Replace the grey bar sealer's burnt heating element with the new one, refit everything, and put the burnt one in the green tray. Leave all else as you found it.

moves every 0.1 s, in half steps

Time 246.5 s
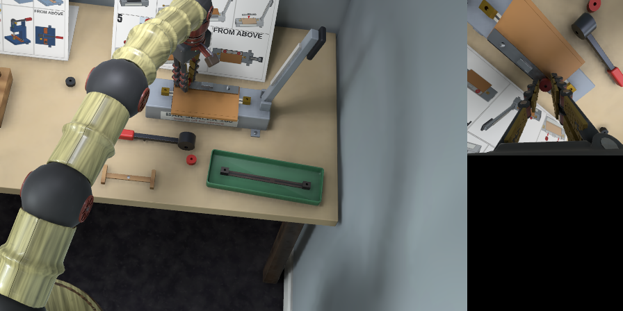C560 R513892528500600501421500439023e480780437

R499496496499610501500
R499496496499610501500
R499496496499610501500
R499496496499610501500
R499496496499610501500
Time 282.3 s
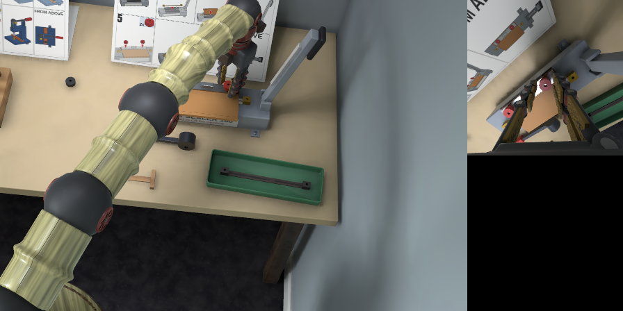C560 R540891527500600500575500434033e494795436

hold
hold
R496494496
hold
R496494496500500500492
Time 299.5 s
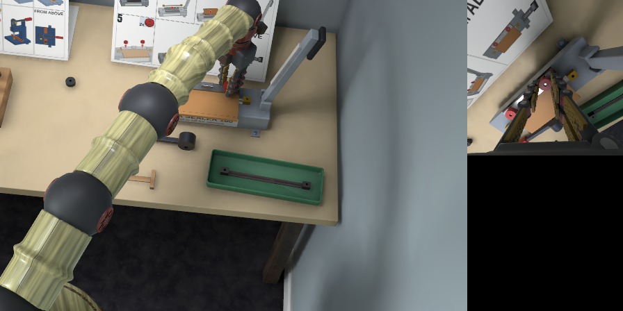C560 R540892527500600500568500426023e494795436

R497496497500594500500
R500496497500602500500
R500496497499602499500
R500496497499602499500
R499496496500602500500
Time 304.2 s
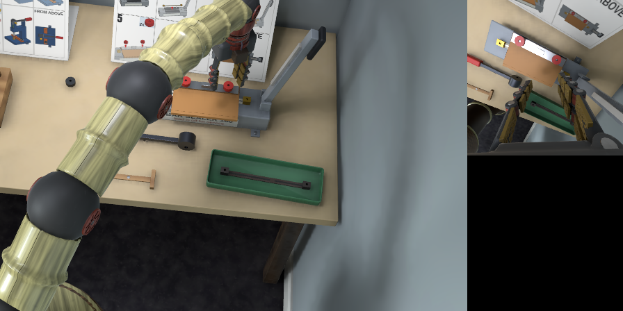C560 R536869512500600501590499543058e490765426

R481472434
R487484453
R491494475
hold
hold
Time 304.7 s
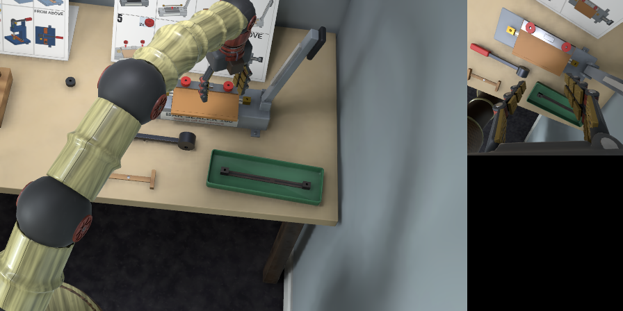C560 R534867504500600501590500543079e488755420

Re501526507
hold
hold
hold
hold
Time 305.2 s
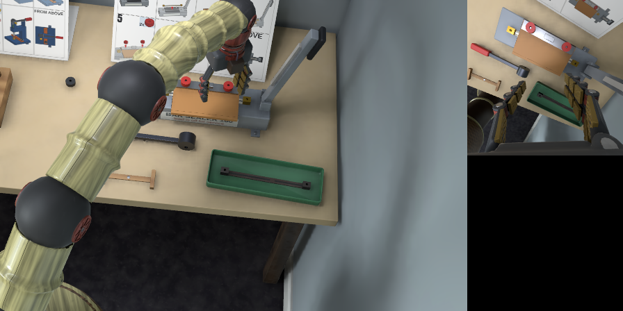C560 R534867504500600500590500543079e487756419

hold
hold
R499496499
hold
hold
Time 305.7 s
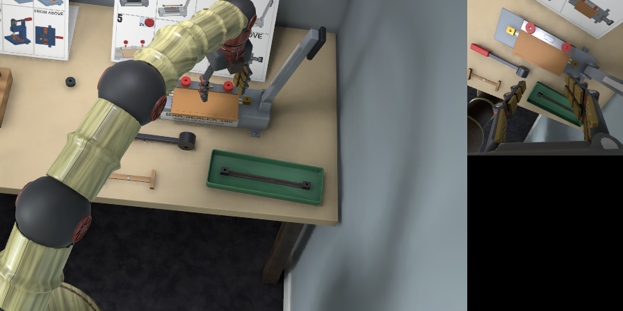C560 R534867505500600500590500543079e487756420

hold
hold
hold
hold
hold
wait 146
done
